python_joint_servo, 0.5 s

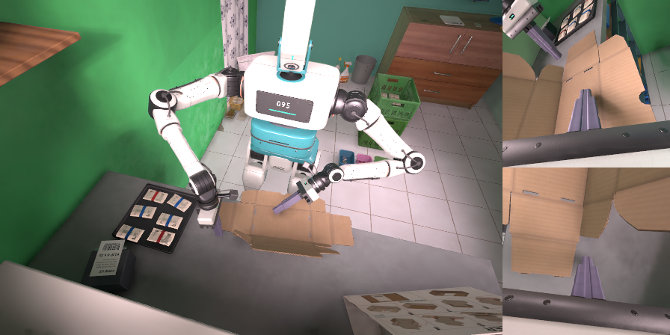R joints 101 27 -115 85 -76 61 -49, 533 -107 30, 7 16 -99, 98 20 10, 0. L joints 9 60 -51 139 -164 34 -10, 368 65 19, 56 -66 -51, -80 -26 -54, 0. Torso joints 309. Base. Camera 906 124 878, -63 -20 -75, -32 95 2
right.servo_j([1.759, 0.471, -2.011, 1.480, -1.319, 1.073, -0.857])
right.gripper.move(0.000)
left.servo_j([0.149, 1.040, -0.893, 2.421, -2.859, 0.595, -0.175])
left.gripper.move(0.000)
torso.move(0.309)
base.move(0.000, 0.000, 0.000)

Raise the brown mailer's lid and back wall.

right.servo_j([1.795, 0.519, -2.096, 1.634, -1.404, 1.005, -0.641])
left.servo_j([0.153, 1.029, -0.903, 2.402, -2.859, 0.611, -0.182])
torso.move(0.310)
